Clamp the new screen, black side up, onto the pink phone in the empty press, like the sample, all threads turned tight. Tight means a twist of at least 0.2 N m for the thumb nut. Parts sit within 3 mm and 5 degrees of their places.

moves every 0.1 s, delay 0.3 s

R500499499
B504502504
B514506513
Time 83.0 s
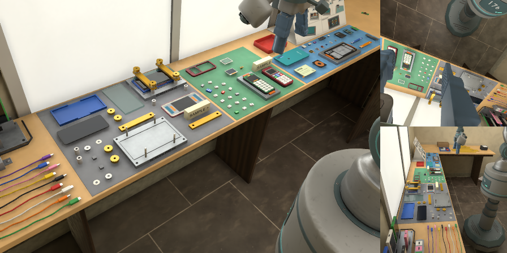C543 R570611445501600500428500430090e597492371

B526512526
B538518538
B547522547
B553525552
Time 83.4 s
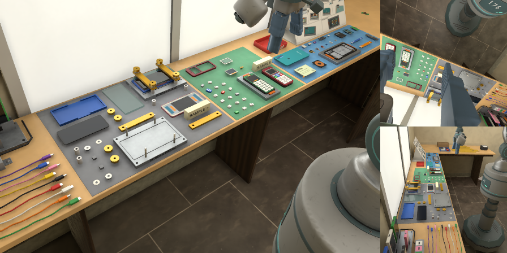C543 R567610445500600500429500429090e594493372

B554526554
B552525553
B547523548
B538518539
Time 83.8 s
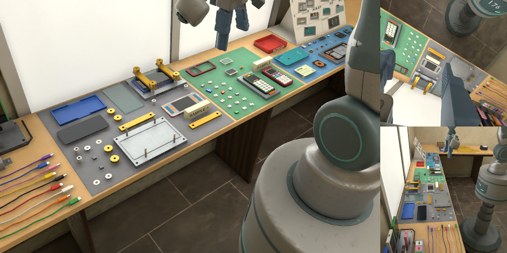C543 R526611445501600500441500419090e570493376

B527513527
B514507514
R503498499
hold
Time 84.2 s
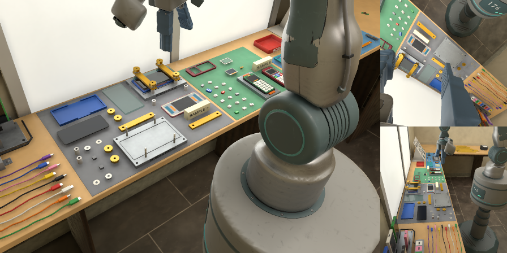C543 R493611439501600500452500412090e544492377

hold
hold
hold
hold
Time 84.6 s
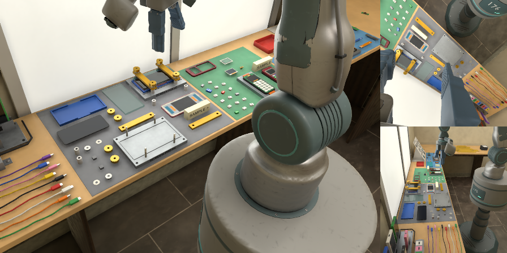C543 R491610438501600500454500411090e539492376

hold
R501499499
R500502499e499504501
R500507499e499509501
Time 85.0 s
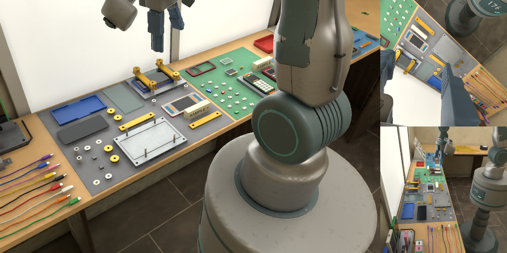C543 R490611438501600500454500411090e539492376

R501512498e499514501
R501517499e499518501
R501521499e498521502
R500525499e497522504
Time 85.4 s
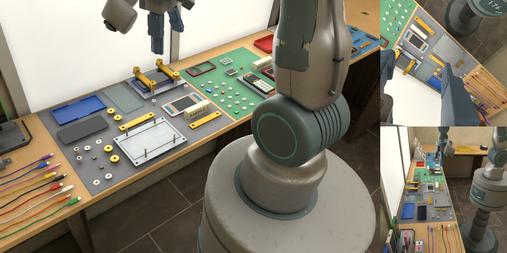C543 R490613438501600500454500411090e539494377

R500523498e498521503
R500520498e499521501
R501518499e500521500
R501519499e499521501
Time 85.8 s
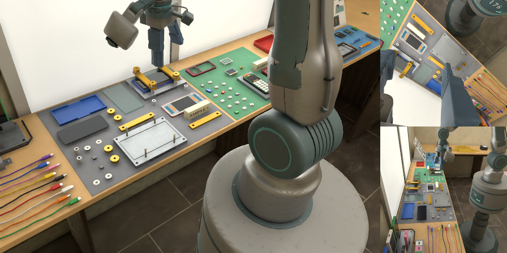C543 R490623438501600500454500411090e538502377

R501518499e499521501
R500519499e499521501
R500520499e499521501
R500519499e499521501
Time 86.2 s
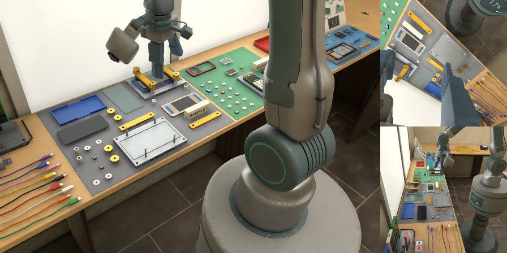C543 R490632438501600500454500411090e538511377

R501519498e499521501
R501518498e500521500
R501520499e499521501
R500519499e499521501
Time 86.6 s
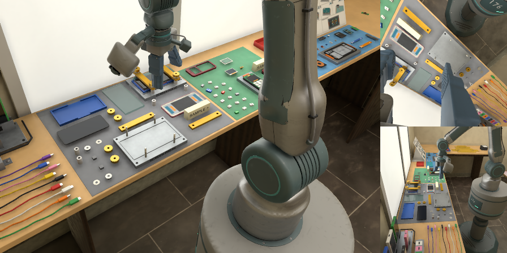C543 R490641438501600500454500411090e538520377

R500519499e499521501
R500519499e499521501
R501520499e499521501
R501519499e500521501
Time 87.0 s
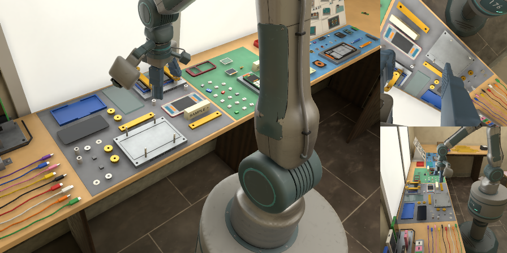C543 R490649438501600500454500411090e538529377

R501518499e500521500
R500515499e501521499
R500511499e501518498
R500505499e500510499
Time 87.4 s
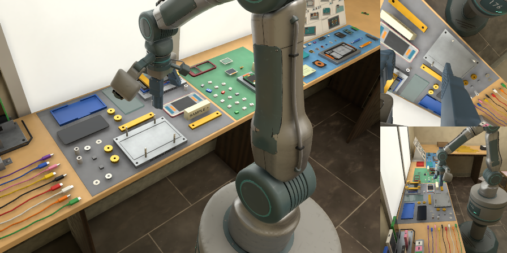C543 R490659438501600500454500411090e538538377

hold
hold
hold
hold
